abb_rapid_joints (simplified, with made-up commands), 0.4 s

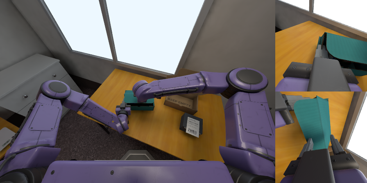R joints 105 25 73 117 -86 -91 33, 480 -23 960, 50 0 -87, 87 0 50, 61. L joints 93 22 43 122 -144 -114 172, 495 95 874, 96 1 -28, 2 -100 3, 2. Torso joints 747. Base. Head 0 52. Camera 125 1 1456, 62 0 -79, 0 -100 0
T_ROB_R: MoveAbsJ [105.0,25.5,72.9,116.7,-86.4,-90.7,33.3], v10, fine, tool0;
T_ROB_R: g_MoveTo 60.5;
T_ROB_L: MoveAbsJ [93.3,22.3,42.6,122.0,-143.8,-114.2,172.4], v10, fine, tool0;
T_ROB_L: g_MoveTo 1.9;
Set_torso [746.8];
Set_base [0.0,0.0,0.0];
Set_head [0.1,51.9];

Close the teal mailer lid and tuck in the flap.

T_ROB_R: MoveAbsJ [105.0,25.7,73.3,116.7,-86.0,-91.0,33.1], v10, fine, tool0;
T_ROB_R: g_MoveTo 60.8;
T_ROB_L: g_MoveTo 0.0;
